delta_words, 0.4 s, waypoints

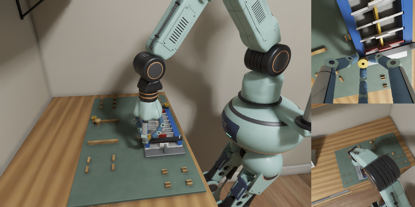R -19 426 567, -2 100 3, 77 3 -64, 29, tips 0 -22 146, 19 11 146, -20 12 146. Base. Camera 1353, 1 47 88, 100 -2 0

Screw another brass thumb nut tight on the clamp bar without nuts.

R right 0 tipaway 1 ccw 51 tipright 1 close 8t500504500i497498500m503498500
